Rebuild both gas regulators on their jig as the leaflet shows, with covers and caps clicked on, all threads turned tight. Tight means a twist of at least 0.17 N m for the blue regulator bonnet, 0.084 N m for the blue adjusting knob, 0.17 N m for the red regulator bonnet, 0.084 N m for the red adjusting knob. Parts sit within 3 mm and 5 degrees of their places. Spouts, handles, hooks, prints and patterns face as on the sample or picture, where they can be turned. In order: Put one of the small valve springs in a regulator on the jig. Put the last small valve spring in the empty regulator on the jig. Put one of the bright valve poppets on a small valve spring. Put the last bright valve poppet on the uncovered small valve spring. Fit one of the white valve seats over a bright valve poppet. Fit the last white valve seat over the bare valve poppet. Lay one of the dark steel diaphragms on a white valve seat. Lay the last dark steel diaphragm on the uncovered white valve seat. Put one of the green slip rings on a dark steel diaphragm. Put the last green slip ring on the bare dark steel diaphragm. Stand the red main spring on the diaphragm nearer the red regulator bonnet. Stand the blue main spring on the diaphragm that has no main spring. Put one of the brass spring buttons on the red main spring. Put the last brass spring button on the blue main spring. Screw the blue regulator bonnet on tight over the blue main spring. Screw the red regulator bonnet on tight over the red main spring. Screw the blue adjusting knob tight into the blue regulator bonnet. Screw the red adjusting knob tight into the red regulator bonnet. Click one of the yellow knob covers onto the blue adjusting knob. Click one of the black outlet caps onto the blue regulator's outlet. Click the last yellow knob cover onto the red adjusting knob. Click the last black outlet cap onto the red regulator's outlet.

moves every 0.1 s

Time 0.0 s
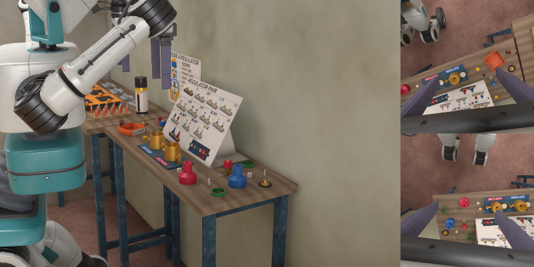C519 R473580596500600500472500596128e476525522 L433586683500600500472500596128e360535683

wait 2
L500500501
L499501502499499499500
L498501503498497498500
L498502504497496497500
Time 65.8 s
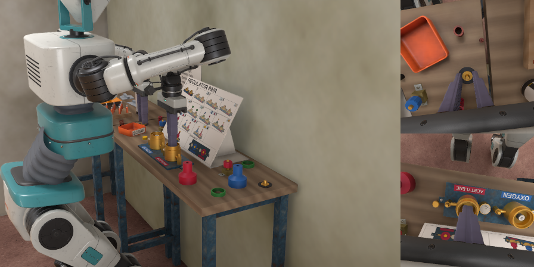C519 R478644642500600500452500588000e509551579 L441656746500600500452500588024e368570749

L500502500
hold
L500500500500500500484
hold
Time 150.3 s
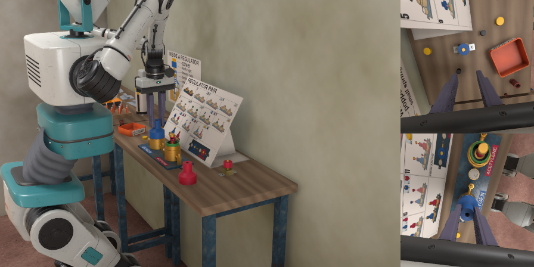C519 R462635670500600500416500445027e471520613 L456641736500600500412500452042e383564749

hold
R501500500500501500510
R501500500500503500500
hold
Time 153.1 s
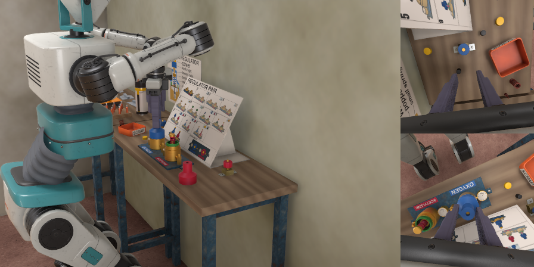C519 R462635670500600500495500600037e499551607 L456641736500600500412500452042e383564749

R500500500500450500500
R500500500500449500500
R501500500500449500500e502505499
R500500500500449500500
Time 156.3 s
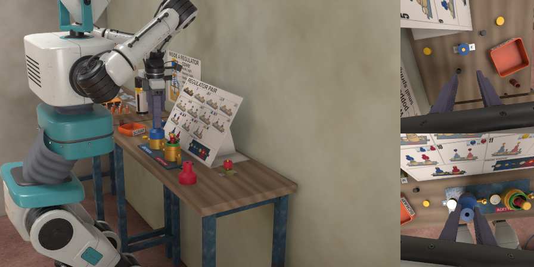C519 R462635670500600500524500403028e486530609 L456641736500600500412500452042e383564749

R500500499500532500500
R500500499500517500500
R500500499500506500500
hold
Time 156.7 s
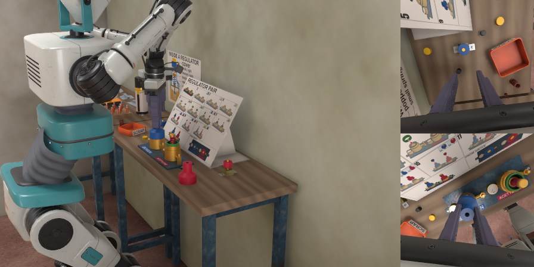C519 R462636670500600500485500401028e483528610 L456641736500600500412500452042e383564749

hold
R500500499500516500500
R500500499500533500500e487489503
R500500499500538500500
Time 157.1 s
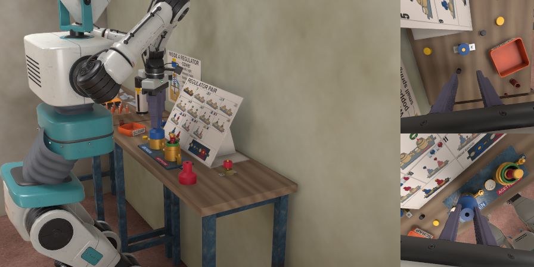C519 R462636670500600500461500408028e480526611 L456641736500600500412500452042e383564749

R500500499500537500500
R500500499500531500500
R500500499500522500500
R501500499500511500500
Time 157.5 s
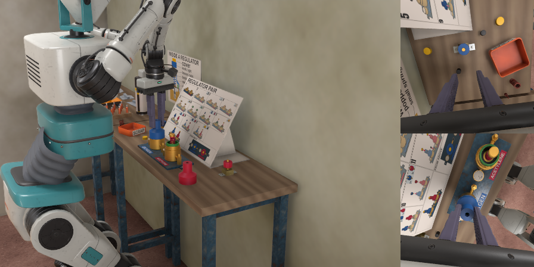C519 R462636670500600500424500435028e475522612 L456641736500600500412500452042e383564749

hold
R501500499500501500500
R501500499500500500500
R501500499500500500510
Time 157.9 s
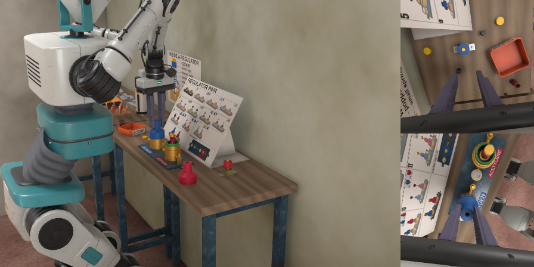C519 R462636670500600500421500438028e474522612 L456641736500600500412500452042e383564749

R501500499500501500500
R501500499500502500500
hold
R500500501500497500500
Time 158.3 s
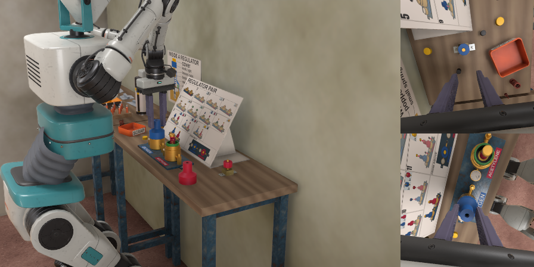C519 R463636670500600500420500440038e474522612 L456641736500600500412500452042e383564749

R499500501500478500500
R499500500500457500500
R500500500500447500500
R501500500500446500500
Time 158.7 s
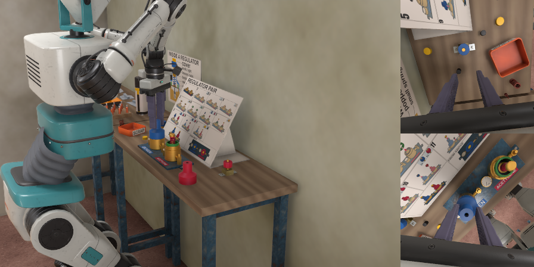C519 R462636670500600500463500407038e480526611 L456641736500600500412500452042e383564749

R500500500500446500500
R500500500500446500500
R500500500500446500500
R500500500500446500500
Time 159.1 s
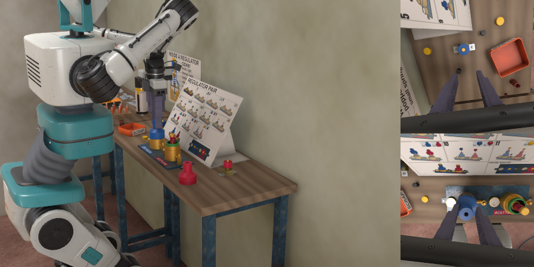C519 R463635670500600500543500410038e488533609 L456641736500600500412500452042e383564749

R500500500500446500500
R500500500500446500500
R500500501500446500500
R500500500500446500500e507512499
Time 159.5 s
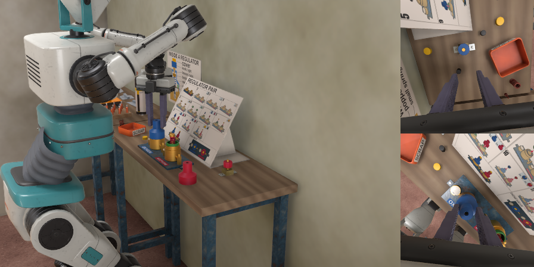C519 R462635670500600500596500471038e493540608 L456641736500600500412500452042e383564749

R500501500500446500500
R499501500500446500500
R500500500500446500500
R500500500500446500500
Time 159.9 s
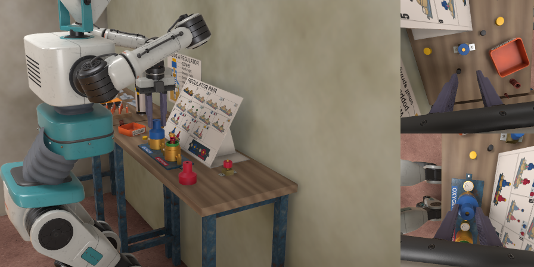C519 R462636670500600500586500551038e497545607 L456641736500600500412500452042e383564749

R500500500500446500500e504508499
R500500500500446500500
R500500500500446500500
R500500500500446500500
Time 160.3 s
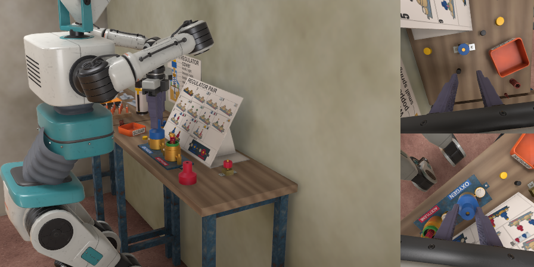C519 R463636670500600500521500598038e499550606 L456641736500600500412500452042e383564749

R500500500500446500500
R500500500500446499500
R500500500500446500500e501506501
R500500500499446500500
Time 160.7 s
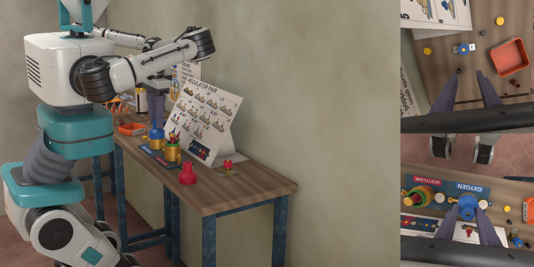C519 R462636670500600500442500581038e500554606 L456641736500600500412500452042e383564749

R500500500500446500500
R500500500500448500483
R500500500500457500500
R500500500500469499500
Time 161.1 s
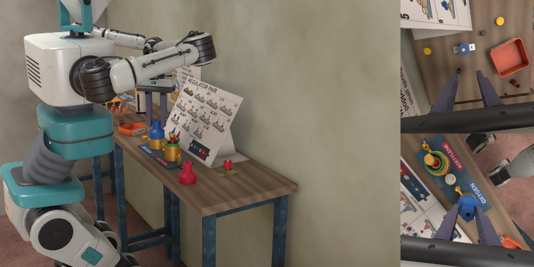C519 R462635670500600500402500519038e501558606 L456641736500600500412500452042e383564749

R500500500500483499500
R500500500500498500500
R500501500500522500500e499495500
R501501500500544500500
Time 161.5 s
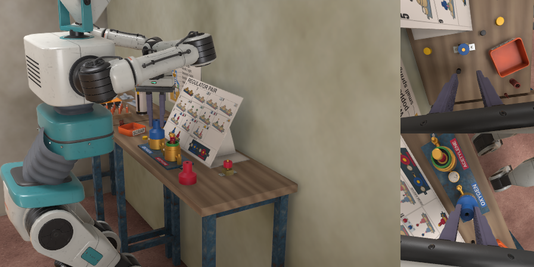C519 R462635670500600500402500518027e501557606 L456641736500600500412500452042e383564749

R501501500500553500500
R501501500500555500500
R501501500500555500490e497489500
R502501500500555500500
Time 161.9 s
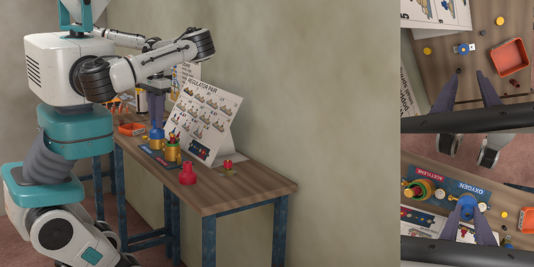C519 R462635670500600500446500584028e500554607 L456641736500600500412500452042e383564749

R502501499500555500500
R502501499500553500500
R502501499500544500500
R502501499500532500500
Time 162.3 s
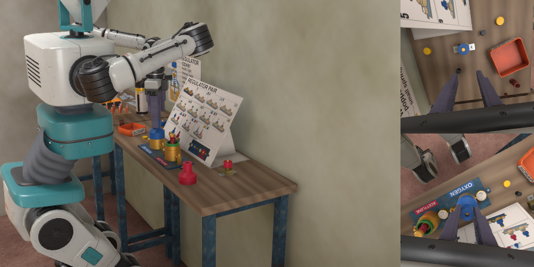C519 R462636670500600500512500599027e499550607 L456641736500600500412500452042e383564749

R502501499500517500500
hold
hold
R502501498500523499500
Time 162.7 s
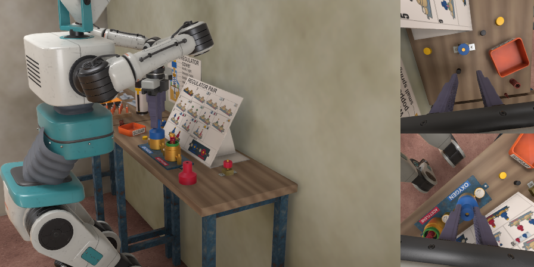C519 R462636670499600500533500595027e498550607 L456641736500600500412500452042e383564749

R502501498500546499500e496489500
R502501498500554500500
R502501498500555500500e494486500
R502501498499555500500
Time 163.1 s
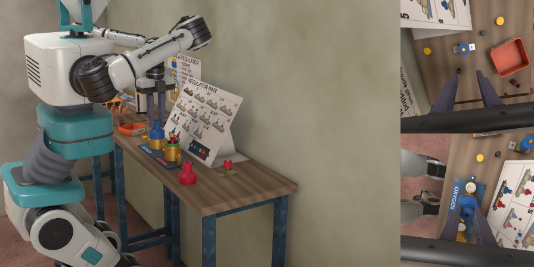C519 R462636671500600501588500547027e496545607 L456641736500600500412500452042e383564749

R501501498499555500500
R501501498499556500500
R501501499499555500500
R501500500500545500500
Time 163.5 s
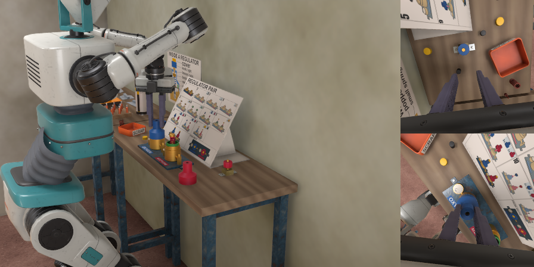C519 R462636670500600500595500468029e493540608 L456641736500600500412500452042e383564749

R501500500500533500500e493489501
R502500500500518500500
R502500500
hold
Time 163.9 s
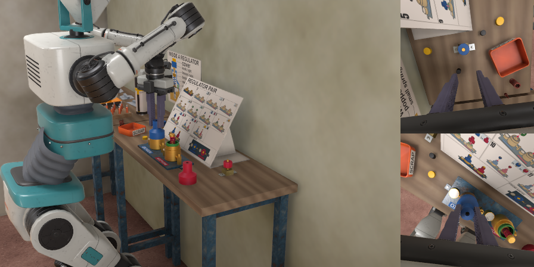C519 R462636670500600500581500442028e492537608 L456641736500600500412500452042e383564749

hold
R502500500500514500500
R502500500500526500500
R502500499500525499500
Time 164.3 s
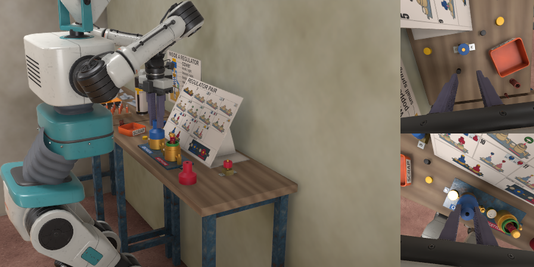C519 R462636670499600500569501427028e491536608 L456641736500600500412500452042e383564749

R501500499500518499500
R501500499500511500500
hold
hold
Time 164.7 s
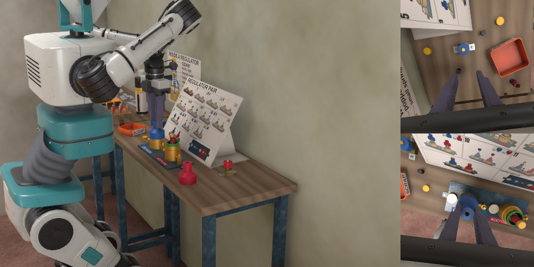C519 R462636670500600500557500418028e489535609 L456641736500600500412500452042e383564749

R502500499500502500510
hold
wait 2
R501500500
hold
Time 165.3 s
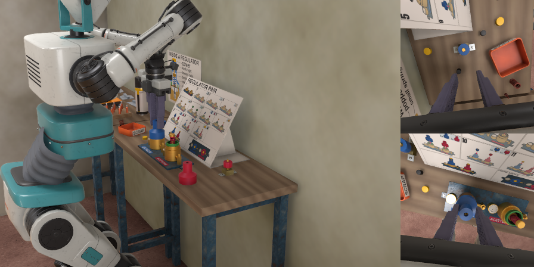C519 R463636670500600500556500417038e490535608 L456641736500600500412500452042e383564749

R499498500 L500500499
R500488500 L504500493
R500478499 L508501485
R501474497 L512502478
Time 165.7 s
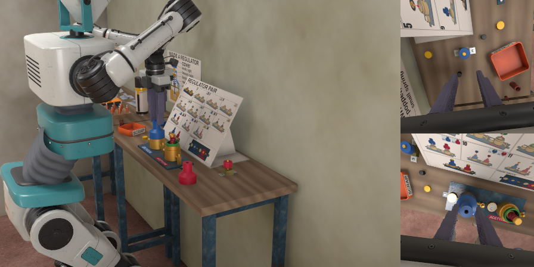C519 R463631670500600500556500417038e489532607 L458642733500600500412500452042e385564749

R503477493500496500505 L514502474
R508488480499485500500 L512503478
R513499467499473500500 L509503484
R516506461500462500500 L505502491e507497498
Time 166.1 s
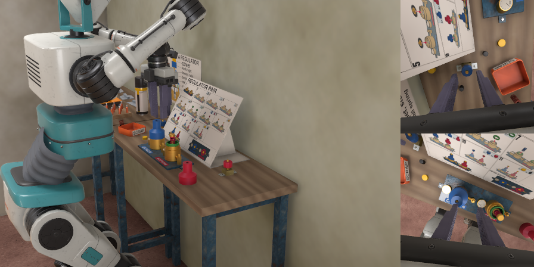C519 R466625661501600500573500431043e494530597 L463643724500600501412500452042e393564747

R517508459500454500500
R517509459499451500500e521513459
R517509459499451500500e518514458
R517509458499452500500e515516456
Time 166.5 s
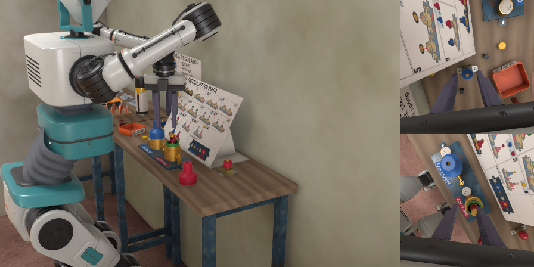C519 R474629643500600501600500497043e503536578 L463643723500600500412500452042e394563747

R517509458499451500500e512517455
R517509459499451500500e508517454
R517509459499451500500e504518451
R517509458499451500500e499519450
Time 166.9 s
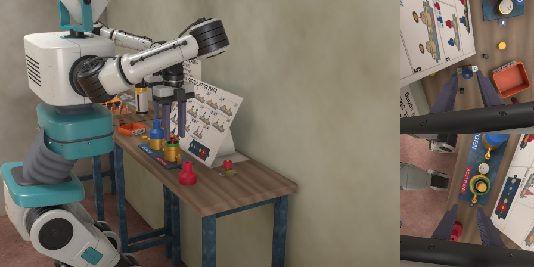C519 R481633625500600501575500566043e507544557 L463643723500600500412500452042e394563747

R517509458499452500500e495519450
R517510458499453499500e491520450
R516510460500456499500e486520452
R513509467499471500500e486516462
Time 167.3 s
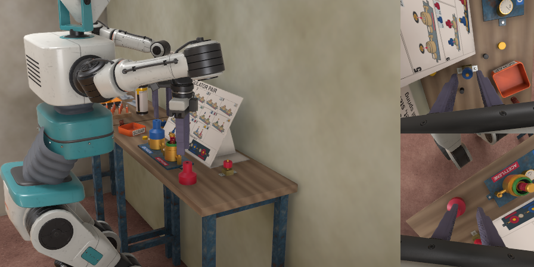C519 R489637606500600501515499599043e503554534 L463643723500600500412500452042e394563747

R510508477499486500500e489512476
R505505488e494505488
hold
hold
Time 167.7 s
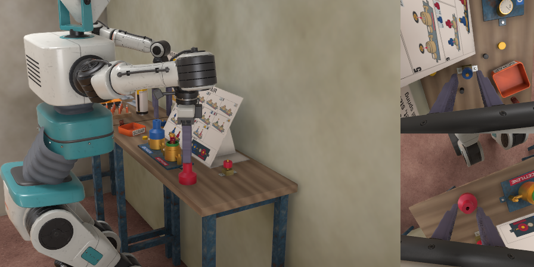C519 R491639600500600500502500600043e499557526 L463643723500600500412500452042e394563747

hold
R501507500
R501514500
R500516500500499500500
